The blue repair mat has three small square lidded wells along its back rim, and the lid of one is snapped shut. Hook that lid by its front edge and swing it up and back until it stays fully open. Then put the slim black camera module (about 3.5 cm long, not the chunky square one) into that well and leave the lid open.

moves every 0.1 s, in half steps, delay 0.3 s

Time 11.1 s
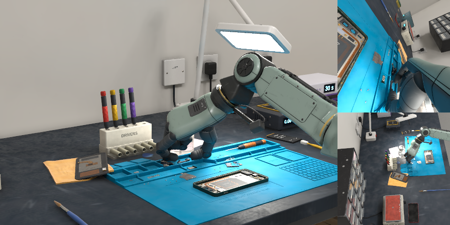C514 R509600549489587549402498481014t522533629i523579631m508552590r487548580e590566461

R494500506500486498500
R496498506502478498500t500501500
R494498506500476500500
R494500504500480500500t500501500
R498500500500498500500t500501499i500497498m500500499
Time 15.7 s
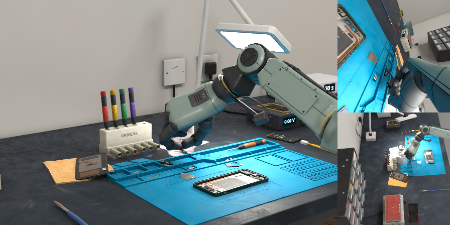C514 R506593550478582553406497466000t522546629i525565630m508553582r487549574e590565463

R473496480504466504500i501498499m500500499
R475500481504466504500i501497499m500500498r500501498
R477500483504466504500t501504498m500501497r500500498
R479504483502466504500r500500498
R479508485502464504500r500500498
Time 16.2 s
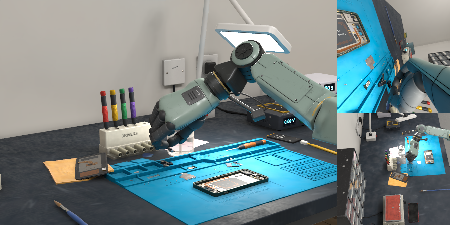C514 R498591543458579546422495437000t522546629i525565630m508553582r487550573e587560468

R481510487504464504500i500496498m500500499
R483512489504466502500
R488512493504472502500
R494510496502478502500t501503499
R498510498500484502500
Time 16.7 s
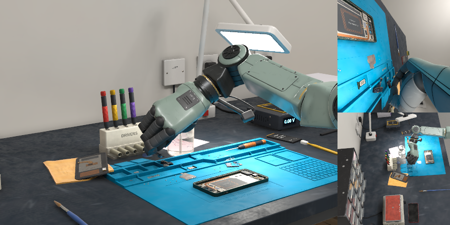C514 R491592538442575532448495415000t522547628i525565631m508554579r487550570e582552476

R498508500500488502500t500503499
hold
Ri501497498m500500501
R502500498500500498500t500502499i500498499m500500502r500500502
hold
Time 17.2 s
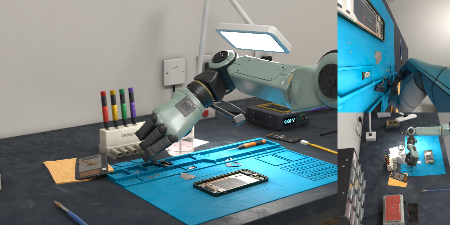C514 R489595537435573521466496406000t523546629i525565631m508553578r487550570e578542483

Rm500499502r500500502
R500506500
R502512500
R502514500
R500512500
